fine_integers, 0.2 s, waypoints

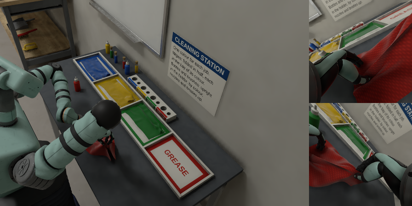R 401 -92 109, 0 1 -100, 100 -1 0, 2, tips 12 31 104, 17 43 106, 3 49 105. L 407 51 16, 5 -34 -94, -99 -13 0, 38, tips 13 -14 104, 18 -65 105, 4 -65 105. Base. Camera 104 -780 1066, 47 56 -68, 80 -59 7
40133,-9211,10903,-22329,-22075,-120,209,1198,3142,10434,1748,4325,10552,296,4896,10488,40728,5109,1629,21717,-19038,3846,3802,1305,-1407,10441,1775,-6459,10516,358,-6478,10493,0,0,0

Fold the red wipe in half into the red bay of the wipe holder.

40139,-9198,10905,-22329,-22073,-117,0,1241,3357,10373,1758,4072,10478,294,4891,10487,40757,5073,1180,21709,-19049,3882,3780,1295,-1419,10441,1778,-6442,10515,357,-6494,10507,0,1,0
